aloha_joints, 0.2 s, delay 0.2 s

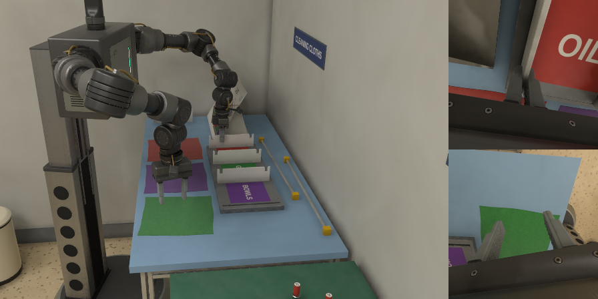R joints 103 56 -125 126 -66 -8 36, 391 -370 974, -1 0 -100, -86 -51 1, 60. L joints 82 49 -117 103 -59 -12 -25, 449 368 861, -1 0 -100, 24 -97 -1, 5. Torso joints 835. Base. Camera 680 -1509 1662, -11 91 -41, 99 12 1
[1.430, 0.859, -2.034, 1.791, -1.036, -0.206, -0.429, 0.05, 1.803, 0.982, -2.182, 2.206, -1.160, -0.133, 0.624, 0.54, 0.835, 0.000, 0.000, 0.000]

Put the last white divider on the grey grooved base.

[1.429, 0.858, -2.034, 1.790, -1.039, -0.199, -0.428, 0.30, 1.802, 0.982, -2.182, 2.206, -1.160, -0.133, 0.624, 0.54, 0.835, 0.000, 0.000, 0.000]
